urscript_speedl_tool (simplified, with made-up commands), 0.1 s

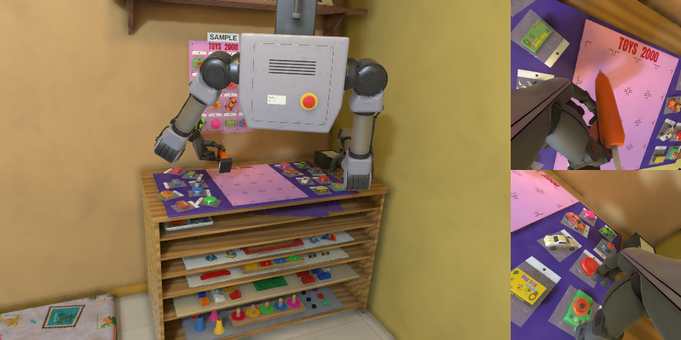R 404 558 1588, 0 100 0, -34 0 94, 70, tips 15 4 124, 24 89 126, 5 89 125, -11 40 66, -27 38 60. L -133 485 1599, 95 25 -17, 19 -93 -31, 29, tips 15 -16 125, 23 -75 126, 5 -45 63, -12 -43 56, -28 -41 50. Base. Camera 1357, 1 32 95, 100 -4 0

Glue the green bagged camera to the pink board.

right: speedl(in_tool([0.003, -0.001, 0.115, 0.02, 0.03, -0.05]), a=5)
right: rq_move(69)
right: set_thumb([0.000, 0.011, 0.000])
right: set_index([0.000, 0.000, 0.000])
right: set_middle([0.000, -0.013, 0.000])
right: set_ring([0.000, 0.000, 0.000])
right: set_little([0.000, 0.000, 0.000])
left: speedl(in_tool([0.000, 0.000, 0.000, 0.00, 0.00, 0.00]), a=5)
left: rq_move(216)
left: set_thumb([0.000, 0.000, 0.000])
left: set_index([0.000, 0.000, 0.000])
left: set_middle([0.000, 0.000, 0.000])
left: set_ring([0.000, 0.000, 0.000])
left: set_little([0.000, 0.000, 0.000])
set_base([0.000, 0.000, 0.00])
